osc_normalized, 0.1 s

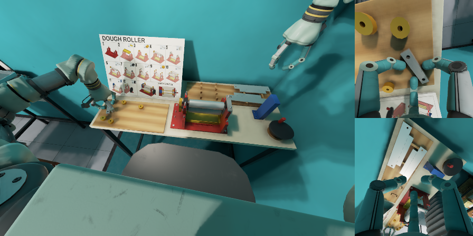R 622 -315 231, 0 0 -100, -100 -6 0, 36, tips 0 -26 147, 23 13 146, -23 13 147. L 438 447 8, 0 0 -100, -39 92 0, 37, tips 0 27 133, 23 -13 132, -23 -13 132. Base. Camera 97 14 510, 56 10 -83, 18 -98 0

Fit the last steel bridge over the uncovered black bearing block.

[0.000, 0.000, 0.000, 0.000, 0.000, 0.000, 0.48, 0.000, 0.000, 0.000, 0.000, 0.000, 0.000, 0.000, 0.000, 0.000, 0.000, 0.000, 0.000, 0.000, 0.000, 0.000, 0.59, 0.000, 0.000, 0.000, 0.000, 0.000, 0.000, 0.006, 0.000, 0.000, 0.000, 0.000, 0.000]
